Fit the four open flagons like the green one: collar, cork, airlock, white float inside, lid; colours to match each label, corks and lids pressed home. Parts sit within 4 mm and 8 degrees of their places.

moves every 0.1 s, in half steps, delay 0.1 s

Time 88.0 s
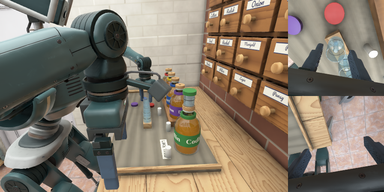C522 R486555306500600500501500400110e438520252 L498592453500600500578500437052e454520511

L500506500
hold
L500500500500500500483
hold
L500500500
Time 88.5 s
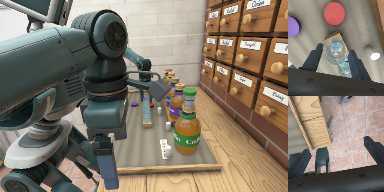C522 R486555306500600500501500400110e438520252 L498593453500600500578500437044e454520511

hold
hold
hold
L500480500
L502460501
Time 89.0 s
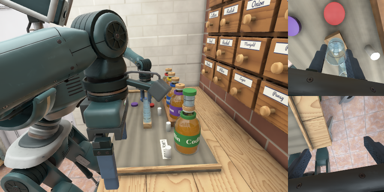C522 R486555306500600500501500400110e438520252 L498591453500600500578500437037e454520511

L508440510
L516430523e481478507
L528424541500504500500e479478505
L538426555500510500500e482484505
